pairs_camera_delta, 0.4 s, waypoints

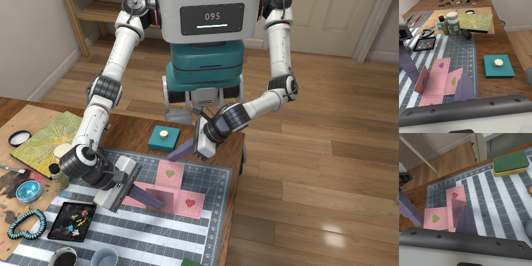R -118 198 803, 59 52 62, -46 84 -28, 0. L -84 76 907, -70 46 55, 7 -72 69, 0. Base. Camera 767, -1 -69 -72

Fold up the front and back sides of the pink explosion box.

R: position x=-1 y=+0 z=-2 rotation rx=-0.1 ry=+0.0 rz=+0.0 | L: position x=-6 y=+6 z=-39 rotation rx=-13.5 ry=-2.1 rz=+2.2 grip=+1 | base forward=+0 left=+0 turn_left=+0.0
